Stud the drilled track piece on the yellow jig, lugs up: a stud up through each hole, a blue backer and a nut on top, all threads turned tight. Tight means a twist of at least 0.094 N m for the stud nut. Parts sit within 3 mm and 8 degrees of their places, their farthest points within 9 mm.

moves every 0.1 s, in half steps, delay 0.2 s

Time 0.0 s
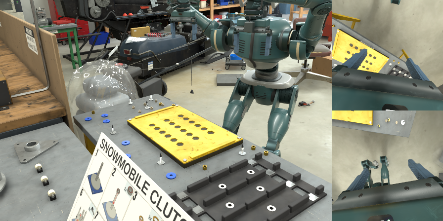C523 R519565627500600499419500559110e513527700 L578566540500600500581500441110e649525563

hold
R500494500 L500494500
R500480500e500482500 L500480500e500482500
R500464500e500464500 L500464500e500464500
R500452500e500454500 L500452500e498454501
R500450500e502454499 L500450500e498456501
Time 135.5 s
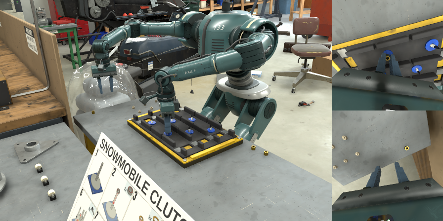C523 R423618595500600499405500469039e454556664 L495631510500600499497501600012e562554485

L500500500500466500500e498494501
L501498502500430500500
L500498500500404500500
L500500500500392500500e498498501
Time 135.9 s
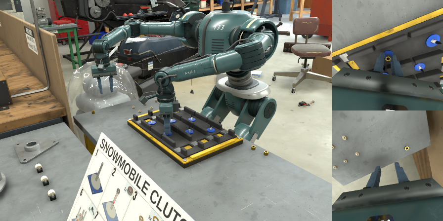C523 R423618595500600499405500469039e454556664 L494631509500600499493501600019e562555485

L500500500500386500500
L501500502500386500500e498494501
L500500500500386500500
L500500500500386500500e496494502
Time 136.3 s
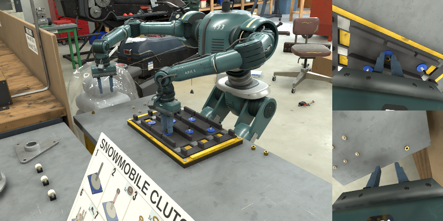C523 R423618595500600499405500469039e454556664 L494631509500600500425500566019e562554485

L500500500500384500500
L500500500500384500500
L500500500500384500500e496496502
L500500500500386500500
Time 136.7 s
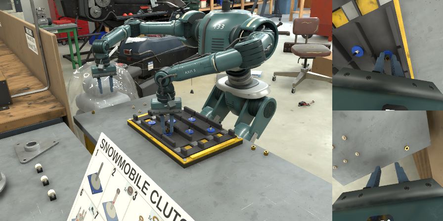C523 R423619595500600499405500469039e454555664 L494631509500600500401500489019e562553485

L500498500500386500500
L500500500500386500500e501492502
L500500500500386500500
L500498500500386500500
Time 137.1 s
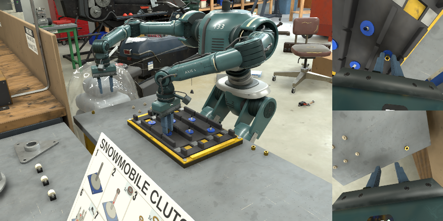C523 R423618595500600499405500469039e454555664 L495631509500600500442499419019e562553485

L500498500500384500500e498492501
L500502500500384500500
L500500500500384500500
L501502502502386499500e496498502
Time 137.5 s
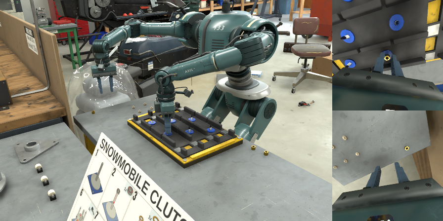C523 R423618595500600499405500469039e454556664 L495630509499600499521499402019e562551486

L500500500500386500500
L500500500500386500500
L500500500500384500500e501490502
L502500499500386500500
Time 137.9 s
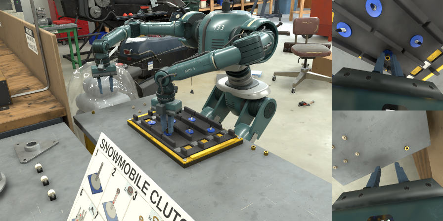C523 R423618595500600499405500469039e454556664 L494631509500600499586500450019e561550486

L500498500500396500500
L500498500500412500487
L500500500500446500500
L500500500500478500500
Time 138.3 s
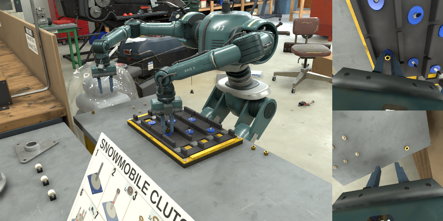C523 R423618595500600499405500469039e454556664 L495631509500600499597500525019e561549486

hold
hold
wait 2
L500500500500536500500e498496501
L500502500500574500500
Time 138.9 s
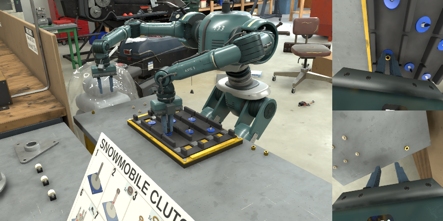C523 R423618595500600499405500469039e454556664 L495630509500600499591500541012e561549486

L500500500500598500500
L500500500500608500500e504502498
L500500500500614500500
L500500500500616500500
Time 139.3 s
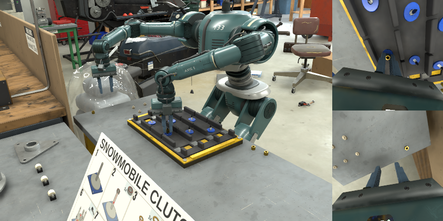C523 R423618595500600499405500469039e454556664 L495631509500600499600500498012e561550486

L502500499500616500500e504504498
L502500499500614500500
L502500499499614498500
L502500499499614498500e502502499
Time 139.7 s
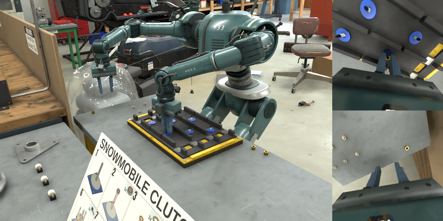C523 R423619595500600499405500469039e454556664 L494631509499600499566500424012e562551486

L502500499500616500500
L502500499500616500500
L504500498499614498500e502500499
L503500496499614498500
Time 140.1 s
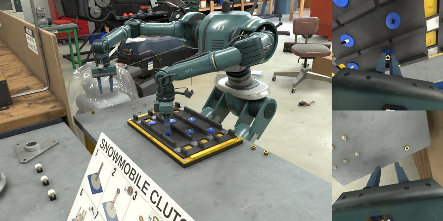C523 R423619595500600499405500469039e454556664 L494631510499600499488499401012e562552486

L503500496499614498500
L501500497500614500500e504500498
L501500497500616500500
L500500496500616500500
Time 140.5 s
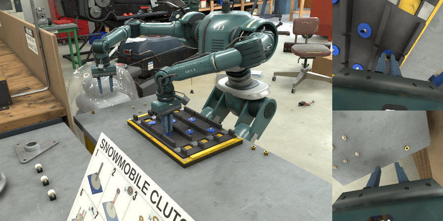C523 R423618595500600499405500469039e454556664 L494631510500600500419499442012e562553485

L500500496500614500500e502502499
L500500496498614501500
L500500496498614501500
L498500496500614500500e500502500
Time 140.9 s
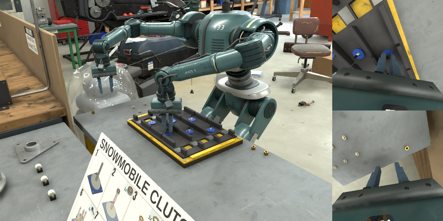C523 R423618595500600499405500469039e454556664 L495631510500600500402500521012e562553485

L498500496500614500500
L498500496498614501500
L498500496499604503500e502500499
L496500497501588502510
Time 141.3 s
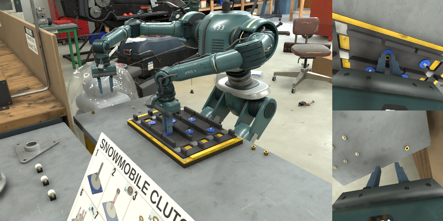C523 R423619595500600499405500469039e454556664 L495631510500600500450501587012e562554485

L497500499500554500507
L497500499500514500500
L500500500500466500500
L500500500500430500500e498498501
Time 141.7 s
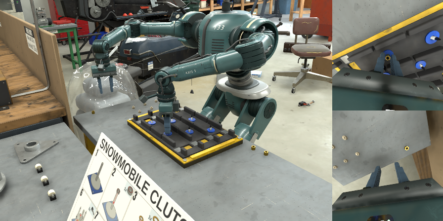C523 R423618595500600499405500469039e454556664 L495631509500600500506500600017e562554485

L500500500500404500500
L500500500500392500500e498496501
L500500500500386500500
L500500500498386501500e496494502
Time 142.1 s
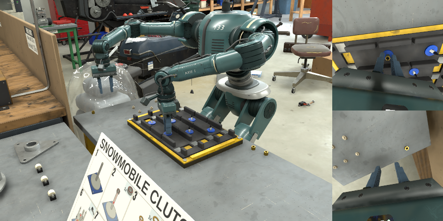C523 R423619595500600499405500469039e454556664 L495631509500600500467500594019e562554485

L500500500500384500500
L500500500500386500500e496496502
L499500498500386500500
L500500500500386500500e496496502
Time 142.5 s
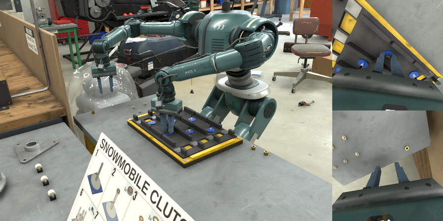C523 R423618595500600499405500469039e454556664 L495631509500600499408500540019e562554485

L500500500500384500500
L500500500500384500500e496496502
L500500500500386500500
L500500500500386500500e496494502
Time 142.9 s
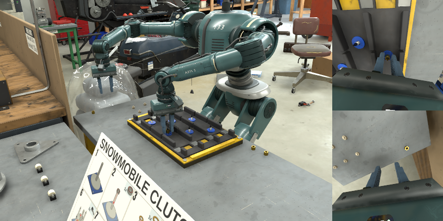C523 R423618595500600499405500469039e454556664 L495631509500600499409499459019e562553485

L502500499500386500500
L500500500500386500500e496496502
L501500502500386500500
L500500500500384500500e501490502
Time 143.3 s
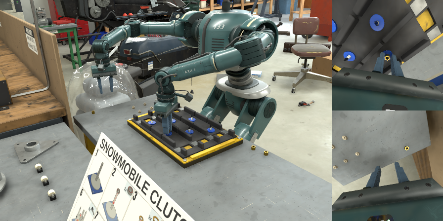C523 R423618595500600499405500469039e454555664 L495631509500600499469499405019e562552485

L500500500500384500500
L498500501500384500500
L500498500500386500500e500494500
L500500500500386500500
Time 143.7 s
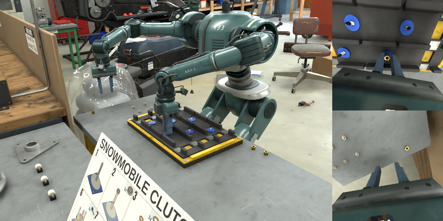C523 R423619595500600499405500469039e454556664 L495631509500600499550499414019e561551486

L500500500500386500500
L500502500500386500500e496496502
L500500500500396500500
L500498500500414500487
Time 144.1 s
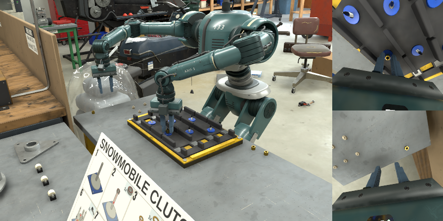C523 R423618595500600499405500469039e454556664 L495631509500600499598500479019e561551486

L500500500500446500500
L499500498499478503500
hold
L500500500500500500500
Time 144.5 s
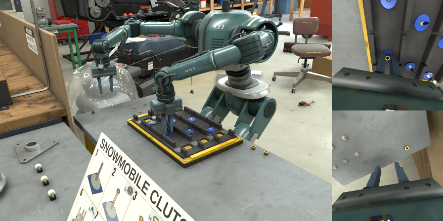C523 R423619595500600499405500469039e454556664 L495631509500600500593500536013e561550486

hold
hold
L500500500500536500500e501494502
L500500500500574500500
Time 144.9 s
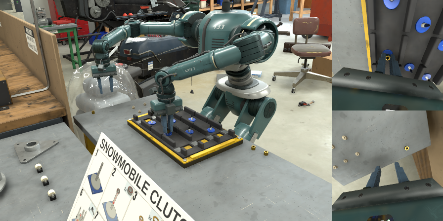C523 R423619595500600499405500469039e454556664 L495631509500600499591501541012e561550486

L500500500500598500500
L500500500500608500500e499506498
L500500500500614500500
L500500500500616500500e500500500
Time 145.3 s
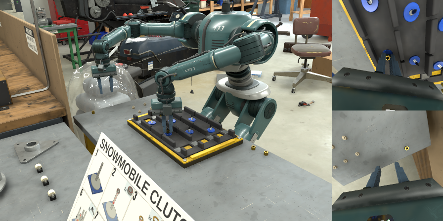C523 R423619595500600499405500469039e454556664 L495631509500600499600500498012e561550486

L500500500500614500500
L500500500500614500500
L502500499500614500500e504502498
L502500499500616500500
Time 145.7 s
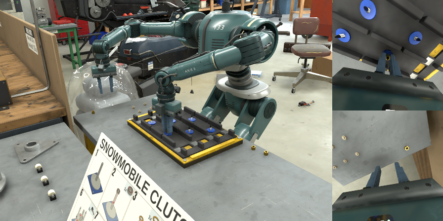C523 R423619595500600499405500469039e454556664 L494631509499600499573500432012e561551486

L502500499499616498500
L502500499500616500500e502502499
L501500497500614500500
L501500497500614500500
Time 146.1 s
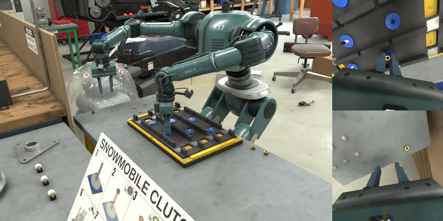C523 R423619595500600499405500469039e454556664 L494631509499600499499499400012e562552486

L501500497500614500500
L501500497500614500500e500500500
L501500497500614500500
L501500497498616501500
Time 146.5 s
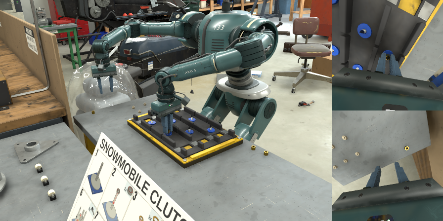C523 R423618595500600499405500469039e454556664 L495631510499600500419499442012e562553485

L501500497498616501500e500500500
L501500497500614500500
L499500498500614500500
L499500498500614500500e500500500
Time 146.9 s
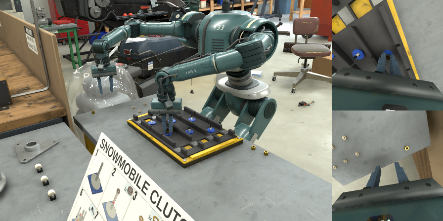C523 R423618595500600499405500469039e454556664 L495631510499600499402499522012e562553485

L499500498500614500500
L499500498500614500500
L499500498500604500500
L499500498500590500510e500498500
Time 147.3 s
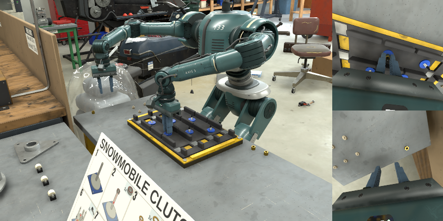C523 R423618595500600499405500469039e454556664 L495631510500600499450500587012e562554485

L499500498500554500507
L500500500500514500500
L500502500500466500500
L500500500500430500500
